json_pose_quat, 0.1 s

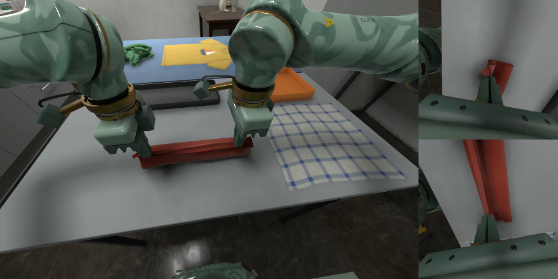R 453 -104 80, -1 0 -100, 100 3 -1, 2. L 446 116 82, -1 -1 -100, 100 3 -1, 2. Base. Camera 249 -9 348, 62 -7 -78, -11 -99 0
{"right": {"position": [0.453, -0.104, 0.080], "rotation": [0.003, -0.697, -0.717, 0.003], "gripper": 0.002}, "left": {"position": [0.446, 0.116, 0.082], "rotation": [0.000, 0.697, 0.717, -0.007], "gripper": 0.002}, "base": [0.000, 0.000, 0.000]}

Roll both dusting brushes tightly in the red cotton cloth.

{"right": {"position": [0.495, -0.103, 0.083], "gripper": 0.004}, "left": {"position": [0.488, 0.117, 0.083], "rotation": [0.001, 0.697, 0.717, -0.001], "gripper": 0.005}}
